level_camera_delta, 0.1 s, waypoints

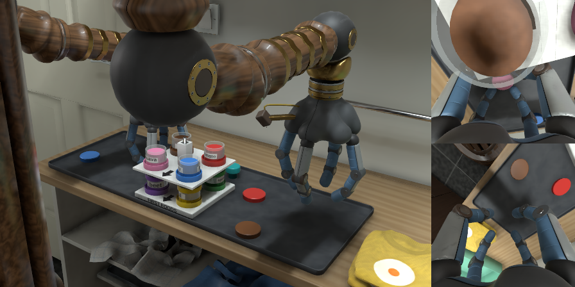R 193 448 843, 0 100 0, 58 0 82, 61, tips 0 -40 179, 41 0 179, 0 41 179, -41 0 179. L -138 548 1158, 0 100 -1, -10 -1 -99, 56, tips 0 38 180, 37 0 179, 0 -37 179, -37 0 179. Base. Camera 571, 0 39 92, 100 -1 0

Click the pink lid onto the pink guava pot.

R500500500500500500499t500500500i500500500m500500500r501500500 L500503501501501500491t500493497i493500497m500508497r507500497 B500500500
